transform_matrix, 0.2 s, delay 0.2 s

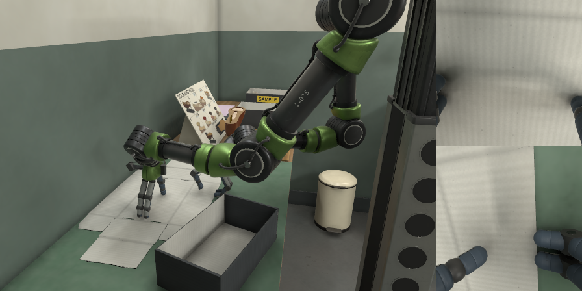R 459 -96 8, 26 0 -96, -96 0 -26, 43, tips 0 -29 129, 12 31 131, -12 31 131. L 607 20 16, 4 1 -100, -4 -100 -1, 126, tips 0 75 146, 12 -74 147, -12 -74 146. Base. Camera 186 905 552, 22 -92 -34, -97 -23 0
right matrix: 0.004 -0.964 0.265 0.459 -1.000 -0.004 0.001 -0.096 0.000 -0.265 -0.964 0.008; gripper: 0.043; thumb: 0.000 -0.029 0.129; index: 0.012 0.031 0.131; middle: -0.012 0.031 0.131
left matrix: 0.998 -0.035 0.043 0.607 -0.035 -0.999 0.010 0.020 0.042 -0.012 -0.999 0.016; gripper: 0.126; thumb: 0.000 0.075 0.146; index: 0.012 -0.074 0.147; middle: -0.012 -0.074 0.146
base: 0.000 0.000 0.000

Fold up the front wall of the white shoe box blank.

right matrix: 0.003 -0.961 0.277 0.466 -1.000 -0.003 0.001 -0.095 0.000 -0.277 -0.961 0.018; gripper: 0.028; thumb: 0.000 -0.028 0.129; index: 0.012 0.020 0.129; middle: -0.012 0.020 0.129
left matrix: 0.998 -0.046 0.031 0.604 -0.047 -0.998 0.038 0.022 0.029 -0.040 -0.999 0.007; gripper: 0.117; thumb: 0.000 0.069 0.148; middle: -0.012 -0.072 0.147
